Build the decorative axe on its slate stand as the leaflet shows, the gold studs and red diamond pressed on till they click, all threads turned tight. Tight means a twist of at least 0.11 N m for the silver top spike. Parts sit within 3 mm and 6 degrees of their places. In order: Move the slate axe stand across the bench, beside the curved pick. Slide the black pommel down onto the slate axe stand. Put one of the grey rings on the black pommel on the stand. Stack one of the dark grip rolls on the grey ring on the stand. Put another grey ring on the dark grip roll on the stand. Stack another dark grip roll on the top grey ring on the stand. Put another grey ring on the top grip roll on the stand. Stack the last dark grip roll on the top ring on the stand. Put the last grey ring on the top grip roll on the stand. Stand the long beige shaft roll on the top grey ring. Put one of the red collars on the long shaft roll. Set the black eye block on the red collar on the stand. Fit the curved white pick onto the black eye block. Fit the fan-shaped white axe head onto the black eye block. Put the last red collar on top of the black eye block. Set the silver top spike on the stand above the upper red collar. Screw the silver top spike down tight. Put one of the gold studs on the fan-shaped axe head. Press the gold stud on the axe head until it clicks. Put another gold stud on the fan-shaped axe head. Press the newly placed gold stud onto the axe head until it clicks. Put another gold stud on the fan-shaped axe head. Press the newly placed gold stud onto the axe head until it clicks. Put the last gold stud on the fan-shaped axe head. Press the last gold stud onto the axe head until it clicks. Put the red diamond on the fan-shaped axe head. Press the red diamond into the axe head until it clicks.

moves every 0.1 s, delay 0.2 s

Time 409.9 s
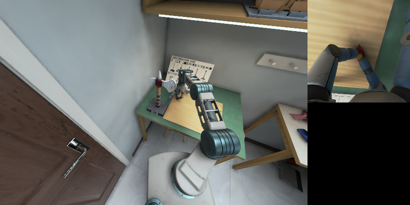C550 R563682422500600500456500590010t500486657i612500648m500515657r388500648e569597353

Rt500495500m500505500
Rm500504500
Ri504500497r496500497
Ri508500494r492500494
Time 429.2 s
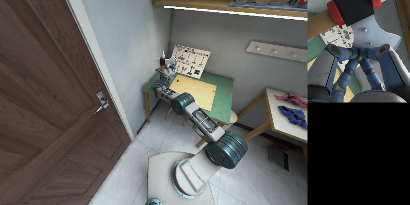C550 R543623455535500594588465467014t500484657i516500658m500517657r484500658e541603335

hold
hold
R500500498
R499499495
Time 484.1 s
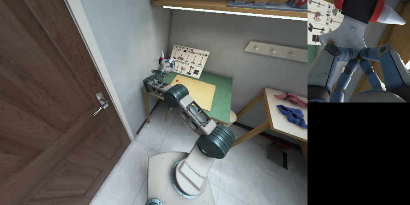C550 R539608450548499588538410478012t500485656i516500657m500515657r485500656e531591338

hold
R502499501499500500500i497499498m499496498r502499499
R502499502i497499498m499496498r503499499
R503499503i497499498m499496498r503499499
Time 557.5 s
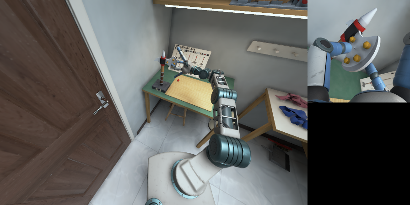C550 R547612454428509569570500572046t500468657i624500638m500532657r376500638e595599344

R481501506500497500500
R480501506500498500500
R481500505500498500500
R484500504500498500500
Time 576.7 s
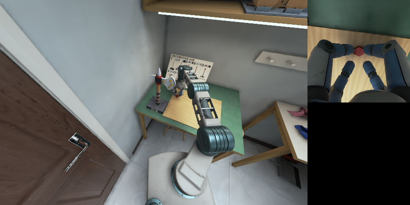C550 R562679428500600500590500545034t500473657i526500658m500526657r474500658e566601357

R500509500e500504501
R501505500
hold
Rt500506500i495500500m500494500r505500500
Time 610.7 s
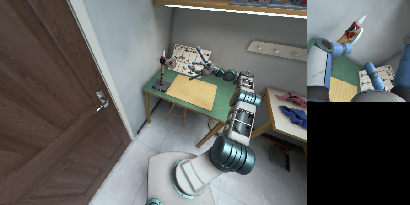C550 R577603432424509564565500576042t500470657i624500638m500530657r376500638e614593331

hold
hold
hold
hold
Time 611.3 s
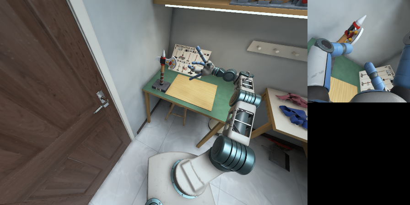C550 R577603432424509564565500576042t500470657i624500638m500530657r376500638e614593331

done
